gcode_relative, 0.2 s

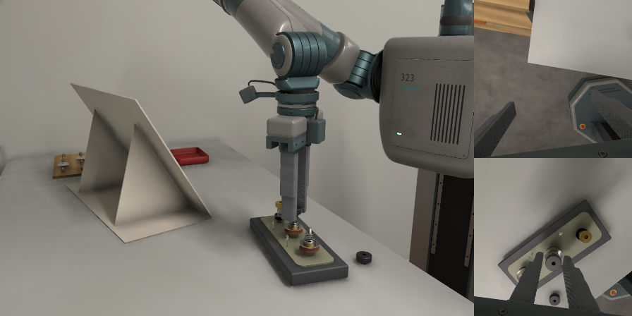R 542 -3 80, 0 0 -100, -93 -36 0, 34. L 445 373 197, 0 0 -100, 0 -100 0, 128. Base. Camera 1051 489 361, -60 -76 -26, -79 62 -1

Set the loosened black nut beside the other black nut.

T1 G91 G1 X-0.4 Y-0.2 Z0.2 A0.0 B0.0 C16.3 S0.0
